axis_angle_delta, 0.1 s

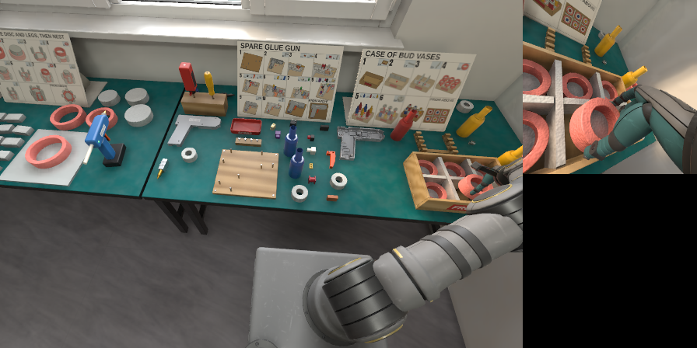R 440 -509 114, 0 0 -100, 69 -72 0, 51, tips 13 -4 104, 12 81 105, 5 37 54. Base. Head 4 57. Camera 9 163 770, 54 4 -84, 7 -100 0

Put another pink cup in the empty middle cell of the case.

position: 0.4 0.0 -0.5; rotation: -0.76 0.65 0.00 0.7; gripper: 3.6; thumb: 0.0 0.8 0.1; index: 0.0 -0.8 0.2; middle: 0.0 0.0 0.0
base: 0.0 0.0 0.0
